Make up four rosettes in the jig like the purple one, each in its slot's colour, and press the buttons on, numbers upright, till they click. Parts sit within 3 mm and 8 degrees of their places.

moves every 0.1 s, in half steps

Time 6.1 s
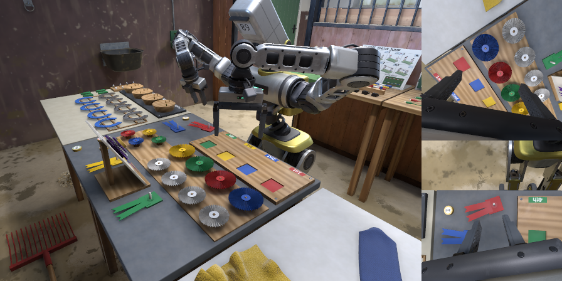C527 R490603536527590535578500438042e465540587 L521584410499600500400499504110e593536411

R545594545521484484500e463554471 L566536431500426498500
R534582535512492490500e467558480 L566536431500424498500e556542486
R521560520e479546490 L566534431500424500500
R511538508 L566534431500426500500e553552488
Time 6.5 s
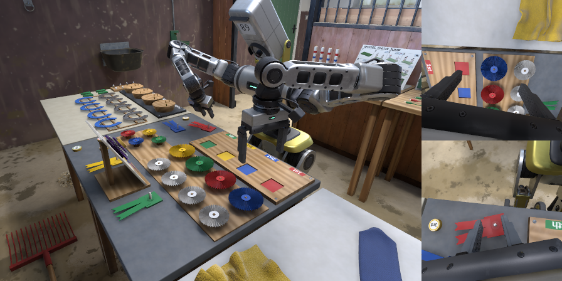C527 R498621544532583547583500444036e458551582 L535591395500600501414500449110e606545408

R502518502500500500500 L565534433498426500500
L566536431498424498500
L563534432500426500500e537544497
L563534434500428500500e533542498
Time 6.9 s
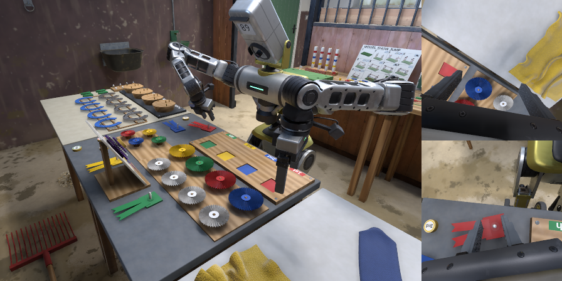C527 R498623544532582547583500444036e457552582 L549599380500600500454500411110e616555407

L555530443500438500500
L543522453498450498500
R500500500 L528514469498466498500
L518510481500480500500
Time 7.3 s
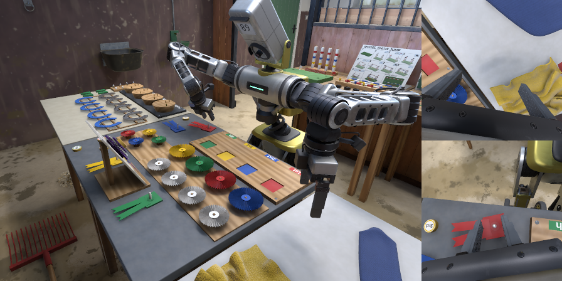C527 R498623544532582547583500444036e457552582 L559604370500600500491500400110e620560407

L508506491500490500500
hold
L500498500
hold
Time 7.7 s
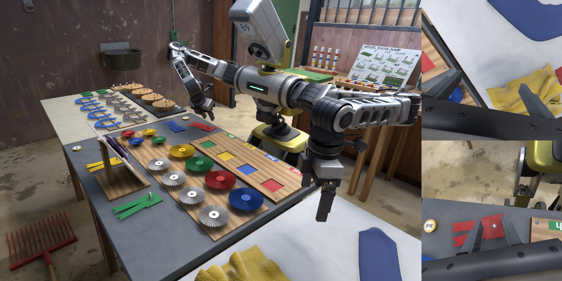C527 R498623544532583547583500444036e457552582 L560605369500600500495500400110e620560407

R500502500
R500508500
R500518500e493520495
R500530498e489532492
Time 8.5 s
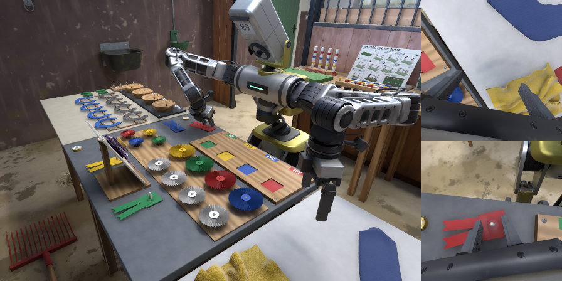C527 R498632543531583547583500445036e455559579 L560605369500600500495500400110e620560407

R500508500500500500464
hold
hold
hold
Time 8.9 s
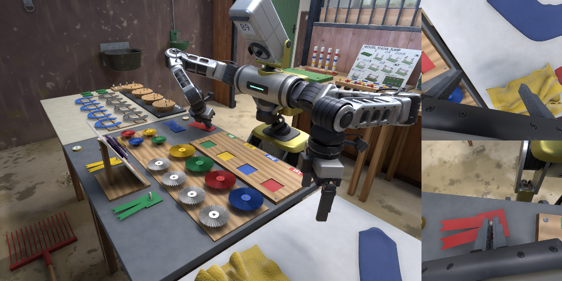C527 R498633543531583547583500445006e455559578 L560605369500600500495500400110e620560407

hold
Re499522508
Re495542517
Re494546519
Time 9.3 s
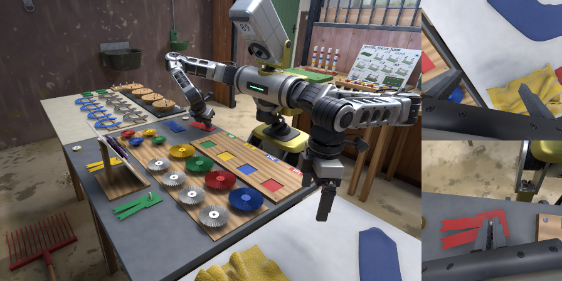C527 R498633543531583547583500445006e454564580 L560604369500600500495500400110e620560407

Re497546516 Le498506498
Re500550512
Re500546512
Re502544513 Le500496500
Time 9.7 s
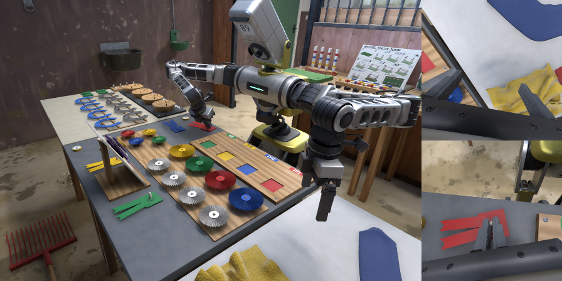C527 R498633543531583547583500445006e454574583 L560604369500600500495500400110e620562407

Re502542511
Re502540509 L500502500
R500494500e502532509
R500482500
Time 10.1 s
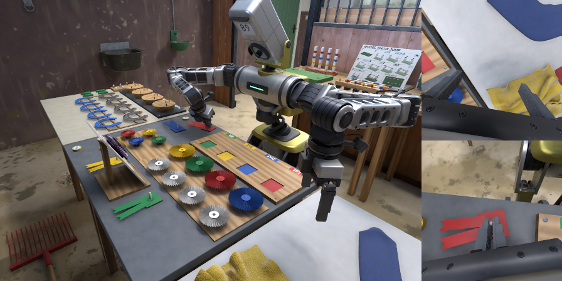C527 R498632543531583547583500445006e455582585 L560605369500600500495500400110e620561407

R502460498
R503434492
R512426478500506500500
R525436452500518498500
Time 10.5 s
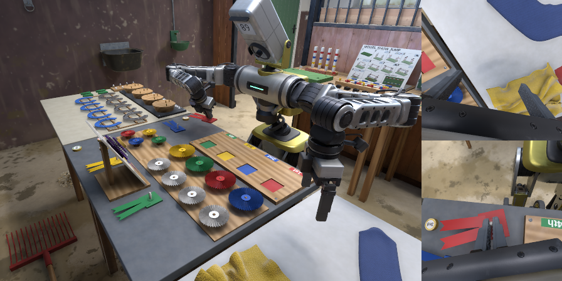C527 R499620541531583546582500443006e454578582 L560605369500600500495500400110e620561407

R539456424500532498500e486474434 Le500500500
R551478400500548500500e490480421
R558494387500556500500e492494421
R559500381500560498500e499498420
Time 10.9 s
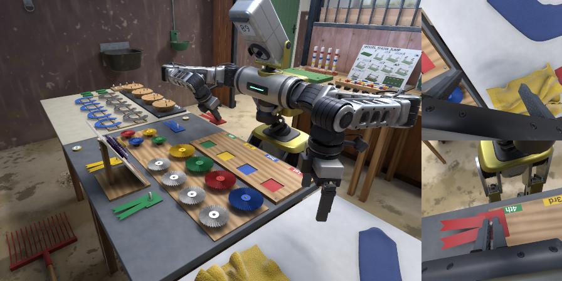C527 R511614518546583532557501418006e451574566 L560604369500600500495500400110e620562407

R559502379498560498500e501496427
R558502376498560500500e505494430
R558502376498562500500e512490427
R556502376498562500500
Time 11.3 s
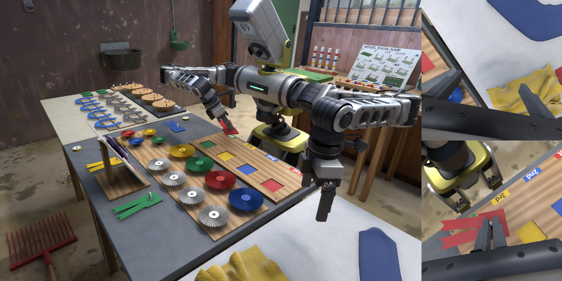C527 R522614495555583513521501402006e453572549 L560605369500600500495500400110e620561407

R553500378498560500500
R551500377498560500500
R552502375498562502500
R552502375498562502500e544464419
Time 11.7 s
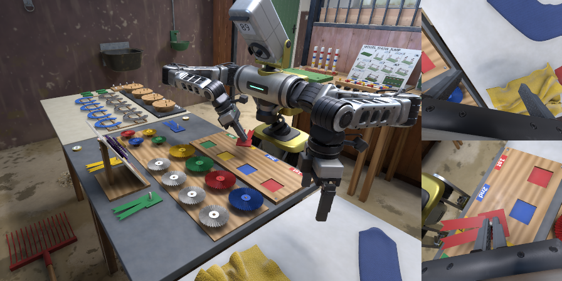C527 R534614466554583485472501404006e458568533 L560605369500600500495500400110e620561407

R551500377498560500500e551452422
R549500377498560500500e561452422
R547504379498560500500
R545508380498560500500
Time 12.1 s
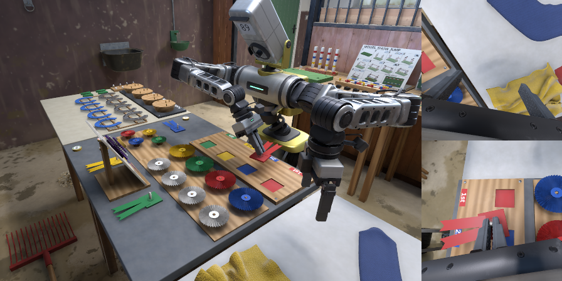C527 R545615440543583464434501425006e471559515 L560605369500600500495500400110e620561407

R540518394498548502500
R534532415498530502500
R523538441498516502500
R510536469
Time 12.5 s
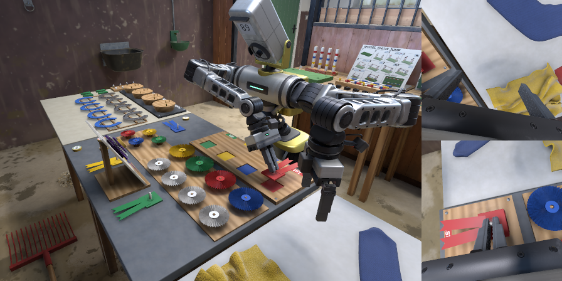C527 R552621424534583455420500440006e486558502 L560605369500600500495500400110e620561407

R500526488
hold
hold
hold
hold
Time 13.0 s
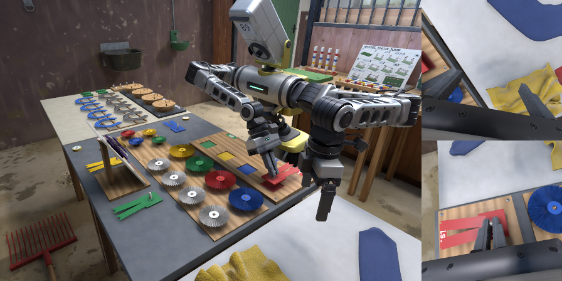C527 R552623423534583455420500440006e488560501 L560605369500600500495500400110e620561407

R500512500502500498500
R500524502507500497500
R500528502509500498500
R500526500507500497500
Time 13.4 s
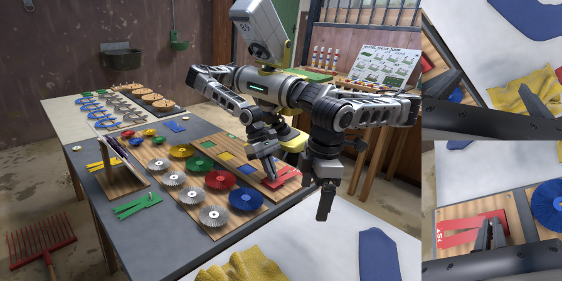C527 R552628423535584459420504440006e488563500 L560605369500600500495500400110e620561407

R498516498
R498506498502500498500
R499500496500500500500
R501502492
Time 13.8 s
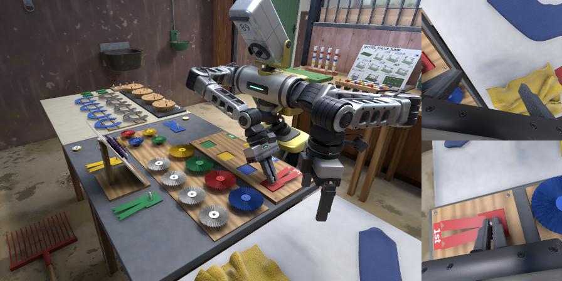C527 R551629423536584459420505440006e488566500 L560605369500600500495500400110e620561407

R501504496494500501500
R500506500489500502500
R500508500490500500500
R500506502494500501500
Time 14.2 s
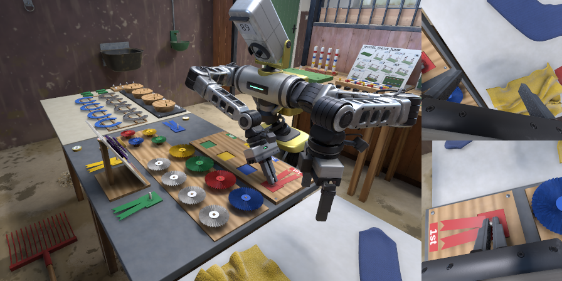C527 R552630423535582455420501440006e487565500 L560605369500600500495500400110e620561407

R500504502
hold
hold
R500500500
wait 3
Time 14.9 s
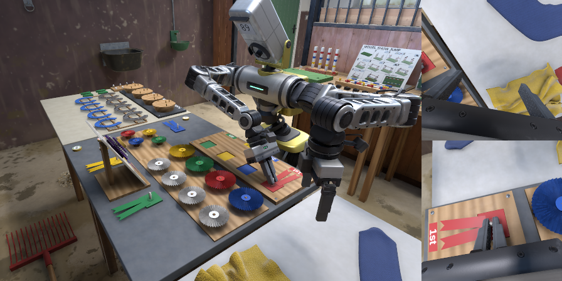C527 R552630423535582454420500440006e487564500 L560605369500600500495500400110e620561407

R500500500500500500520
hold
hold
hold
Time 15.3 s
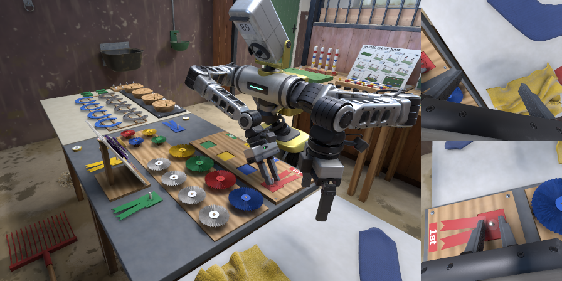C527 R552630423535582454420500440026e487564500 L560605369500600500495500400110e620561407

R500496500500500500504
R500486500
R497472504
R495454507
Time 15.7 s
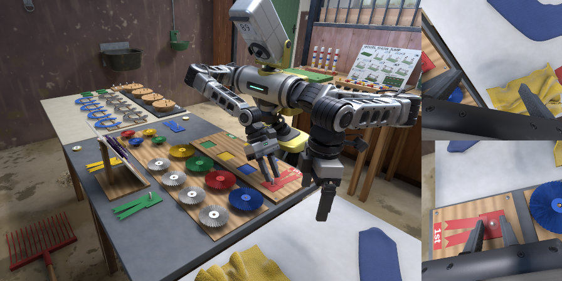C527 R551626423535582454420500440030e487563501 L560605369500600500495500400110e620561407

R484446521502500500500
R463456548506502503500
R442474573507504505500
R429490588511504508500
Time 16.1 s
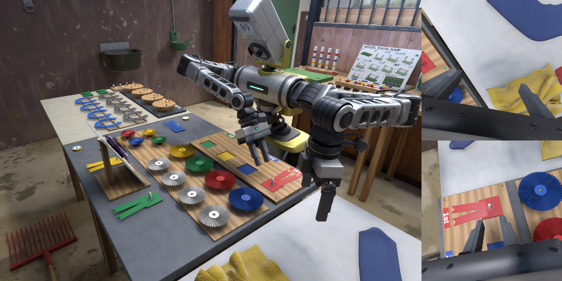C527 R544618433532584456419500441030e479555509 L560605369500600500495500400110e620561407

R421500597513504508500
R418504601515504509500
R420504603515504509500e450474584
R420506603514504511500e457474588
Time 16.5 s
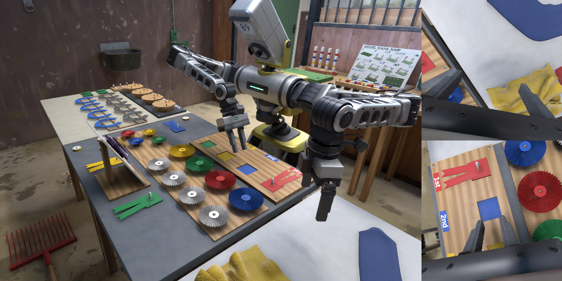C527 R525618457525590464417500444030e467549526 L560605369500600500495500400110e620561407

R418504603514506511500e460482592
R418504603517506509500e464490597
R420504603517504509506e469496602
R420506603517504509500e474500609
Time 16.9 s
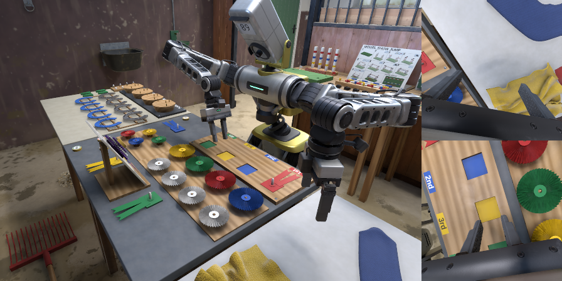C527 R508619479517595473415500447036e459546547 L560605369500600500495500400110e620561407

R418504603515506509500e483504611
R418504603515506509500e491510614
R420504603517504509500e497516613
R420504603517504509500e506524611
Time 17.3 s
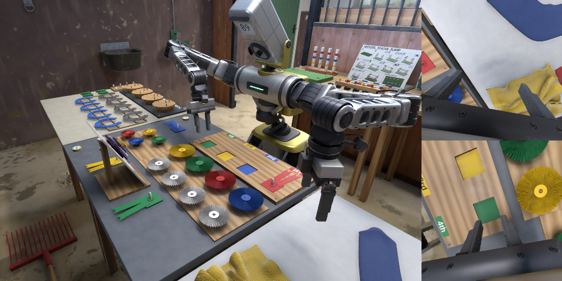C527 R490619501510598482413500450036e457549572 L560605369500600500495500400110e620561407

R418502603517504509500e514528610
R417502605517504507500e523532608
R417504605517506507500e530536603
R417506605517506509500
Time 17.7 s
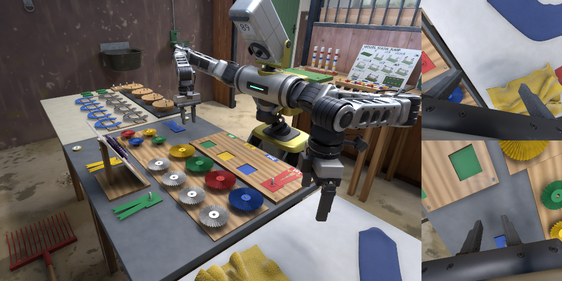C527 R475619520505599491412500453036e462556596 L560605369500600500495500400110e620561407

R423508600515504509500
R431514587511504506500
R447522567509502504500
R468526541
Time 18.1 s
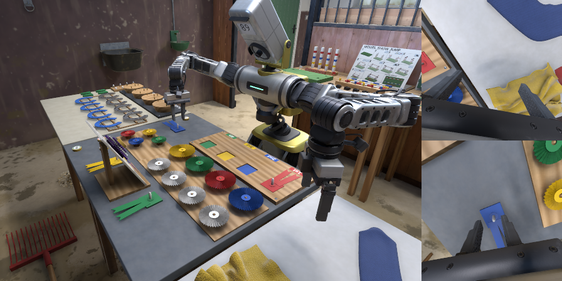C527 R461622538500600498410500456036e469566611 L560605369500600500495500400110e620561407

R484522519
R493512507
hold
hold
R500508500
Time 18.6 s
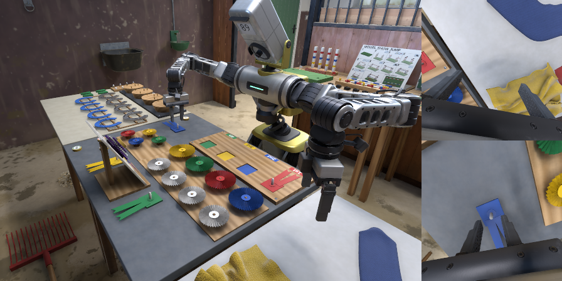C527 R459625541500600500410500455036e470568612 L560605369500600500495500400110e620561407

R500516500
R500528500500502500500
R500536500
R502534500
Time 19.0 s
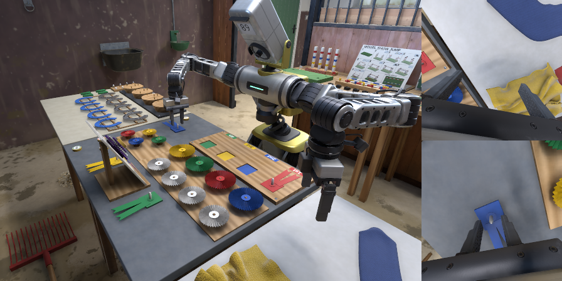C527 R459631541500600500410500456036e470569612 L560605369500600500495500400110e620561407

R502524500
R500512500
R500506500500500500464
R500504500
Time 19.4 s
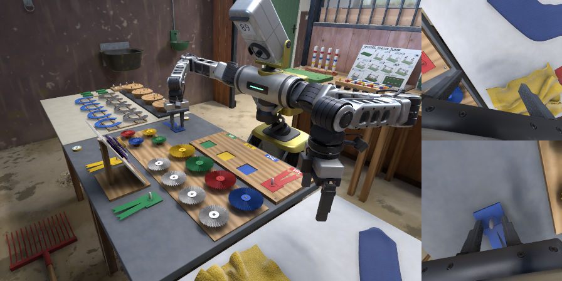C527 R459634541500600500410500456022e469570612 L560605369500600500495500400110e620561407

hold
hold
R500498500
R500488500
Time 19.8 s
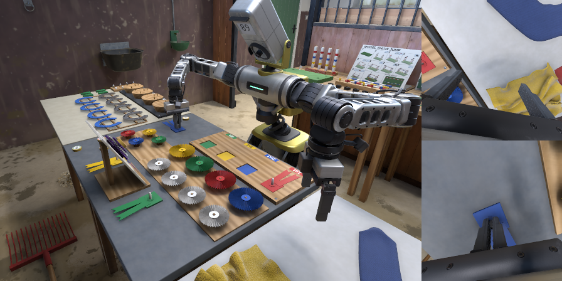C527 R460634541500600500410500456007e469570612 L560605369500600500495500400110e620561407

R500470500
R503444494
R510424488500502500500
R529428465500512500500
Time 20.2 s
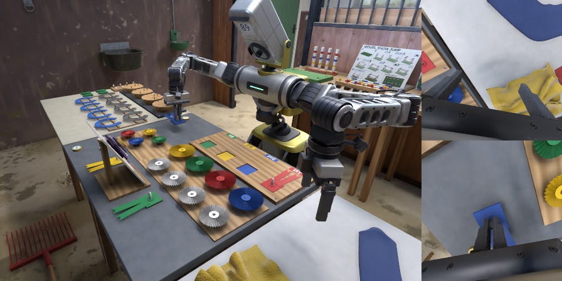C527 R461621539500600499409500458007e469568611 L560605369500600500495500400110e620561407

R547448442500526500500
R564472418500538500500
R575488404500548498500
R580498399500552498500
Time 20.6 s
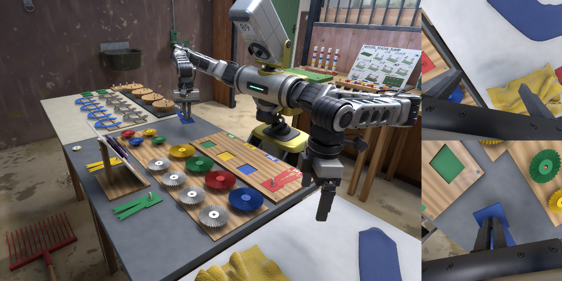C527 R475615521500600501401500487007e461555594 L560605369500600500495500400110e620561407

R582500397498554500500e477440363
R582500397498554500500e493442360
R582500397498554500500e508450357
R580500397498554500500e522460360
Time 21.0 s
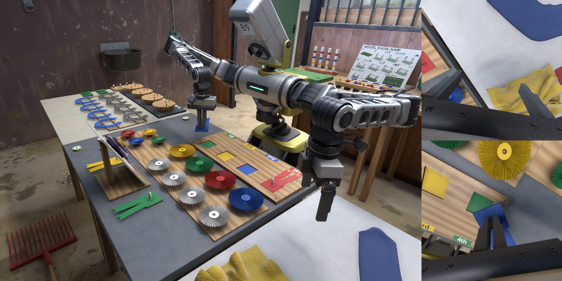C527 R491616501499600501402499521007e459543563 L560605369500600500495500400110e620561407

R580500397498554500500e535468364
R580500397498554498500e546476370
R581500395498554498500
R581500395498554500500
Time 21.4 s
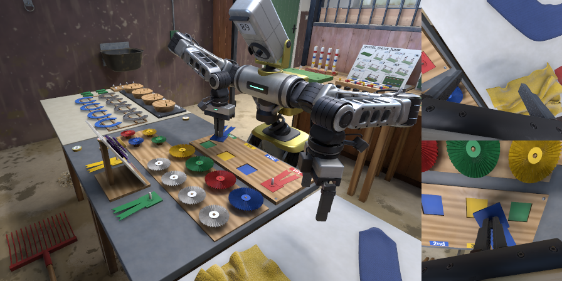C527 R510616477500600501421500561007e468537535 L560605369500600500495500400110e620561407

R581502395498554500500
R578504397498554500500
R576510400498550500500
R565522412498538500500
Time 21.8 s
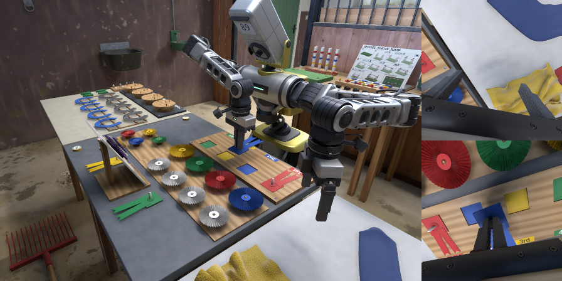C527 R527617456500600501449499586007e485539513 L560605369500600500495500400110e620561407

R550536430498522502500
R528538458498510502500
R510532479
R499518492
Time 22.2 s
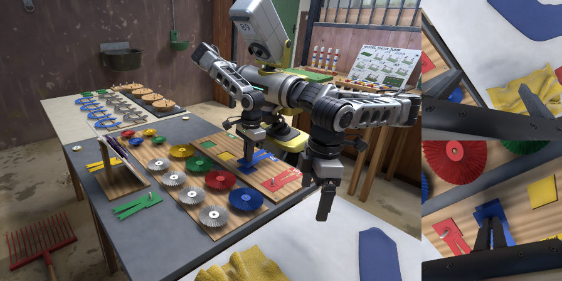C527 R533624448500600500455499589007e494544503 L560605369500600500495500400110e620561407

hold
hold
hold
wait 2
R500510502502500498500
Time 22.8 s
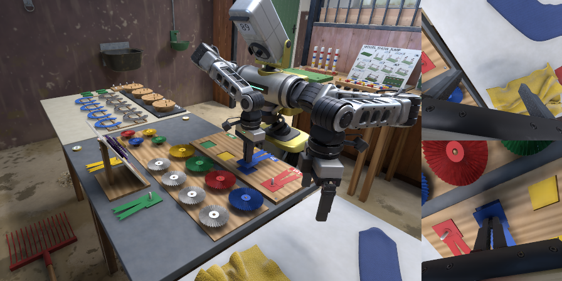C527 R533625448500600500455500589007e494545503 L560605369500600500495500400110e620561407

R502522502506500499500
R502528502508500499500
R502526502508500501500
R500518500
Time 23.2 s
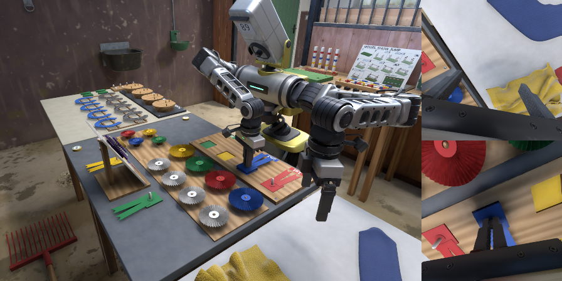C527 R533630448500600506455495589007e495548501 L560605369500600500495500400110e620561407

R501508496
R499502494e494514497
R499502494498500500500e490518498
R499504496494500501500
